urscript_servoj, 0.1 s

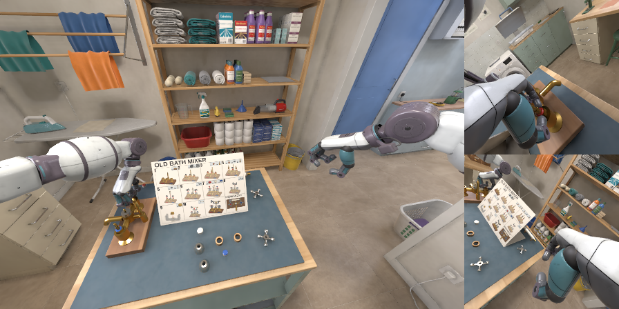R joints 92 97 -80 128 90 -55 5, 476 -421 333, 0 2 -100, 90 44 1, 18, tips 24 31 133, 26 85 135, 9 55 92. L joints 91 41 -103 71 102 -107 -163, 660 356 108, -1 -2 -100, 97 -25 0, 10, tips 24 -35 134, 26 -76 135, 9 -55 79. Torso joints 562. Base. Camera 123 -15 708, 79 -15 -59, -18 -98 0
servoj([1.6060, 1.7005, -1.3951, 2.2354, 1.5781, -0.9584, 0.0945]) # right
rq_move(216) # right
set_thumb([0.024, 0.031, 0.133]) # right
set_index([0.026, 0.085, 0.135]) # right
set_middle([0.009, 0.055, 0.092]) # right
servoj([1.5945, 0.7100, -1.7946, 1.2460, 1.7783, -1.8704, -2.8533]) # left
rq_move(235) # left
set_thumb([0.024, -0.035, 0.134]) # left
set_index([0.026, -0.076, 0.135]) # left
set_middle([0.009, -0.055, 0.079]) # left
set_torso([0.562])
set_base([0.000, 0.000, 0.0000])

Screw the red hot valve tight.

servoj([1.6057, 1.7019, -1.3958, 2.2351, 1.5793, -0.9574, 0.0926]) # right
set_middle([0.009, 0.055, 0.093]) # right
servoj([1.5941, 0.7077, -1.7951, 1.2481, 1.7788, -1.8699, -2.8372]) # left
rq_move(255) # left
set_thumb([0.025, -0.045, 0.130]) # left
set_index([0.028, -0.067, 0.131]) # left
set_middle([0.009, -0.056, 0.079]) # left
